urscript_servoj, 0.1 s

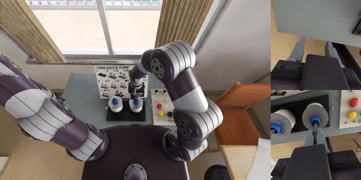R joints -31 18 27 104 0 32 31, 363 -4 229, -1 -1 -100, 0 -100 1, 11. L joints 52 24 19 110 0 27 -51, 274 467 214, -1 -1 -100, 2 -100 1, 54. Torso joints 812. Base. Head 0 58. Camera 11 2 865, 53 0 -85, 0 -100 0
servoj([-0.5468, 0.3150, 0.4653, 1.8188, -0.0057, 0.5510, 0.5475]) # right
rq_move(226) # right
servoj([0.9156, 0.4195, 0.3321, 1.9218, 0.0049, 0.4790, -0.8957]) # left
rq_move(109) # left
set_torso([0.812])
set_base([0.000, 0.000, 0.0000])
set_head([0.0012, 1.0138])

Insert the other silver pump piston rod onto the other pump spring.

servoj([-0.5468, 0.3187, 0.4675, 1.8175, -0.0063, 0.5464, 0.5480]) # right
rq_move(255) # right
set_base([0.000, 0.000, 0.0001])
